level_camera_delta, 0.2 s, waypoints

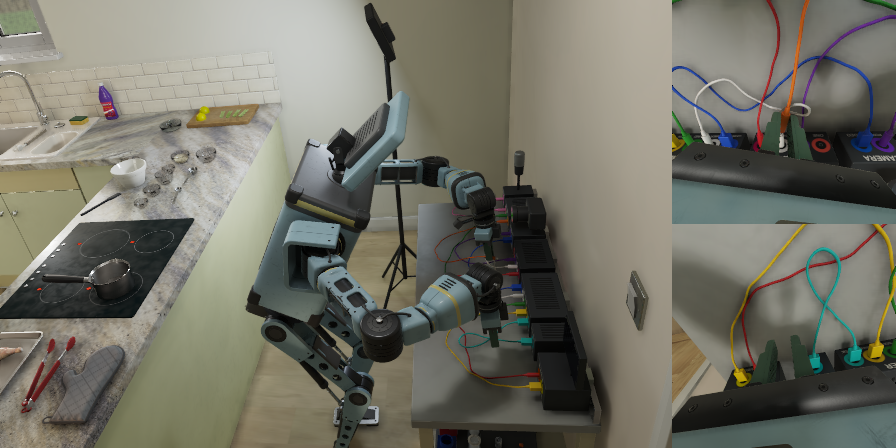R 281 1146 1153, 13 99 -2, 14 0 99, 20. L 356 1157 1545, 12 99 -5, 40 0 92, 11. Base. Camera 1239, -7 53 84, 99 13 0

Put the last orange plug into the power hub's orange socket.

R500500500500500499500 L550524559501470500489 B500500500
